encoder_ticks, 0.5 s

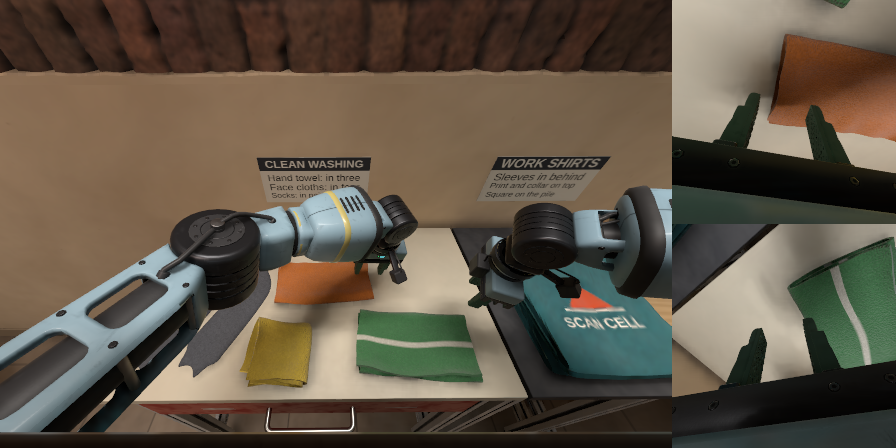R joints 121 59 -123 122 76 -65 -5, 422 -287 945, 18 0 -98, -93 33 -17, 40. L joints 94 -14 -103 49 77 -78 70, 530 -84 874, 16 12 -98, -6 99 11, 50. Torso joints 484. Base. Head 0 44. Camera 139 0 1410, 72 0 -69, 0 -100 0
3420,2722,653,3436,2915,1313,1987,40,3120,1893,879,2607,2920,1162,2845,50,484,0,0,2048,2048,2548

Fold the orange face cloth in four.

3420,2722,652,3437,2915,1313,1987,40,3073,1883,869,2555,2896,1200,2818,50,484,0,0,2048,2047,2548
